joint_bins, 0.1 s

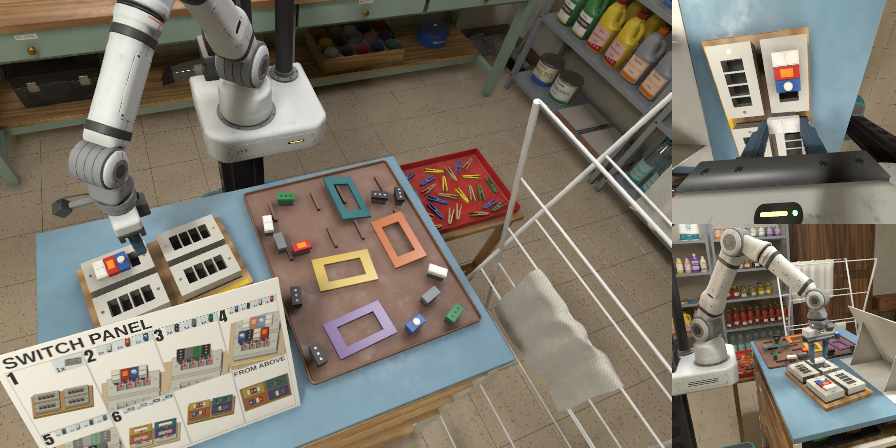R joints 38 27 103 0 51 42, 466 -323 983, -1 1 -100, -99 -16 1, 44. Torso joints 505. Base. Camera 1052 -190 1779, -51 28 -81, 35 93 10

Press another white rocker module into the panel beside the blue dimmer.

131 131 126 128 128 124 82 128 128 128 128
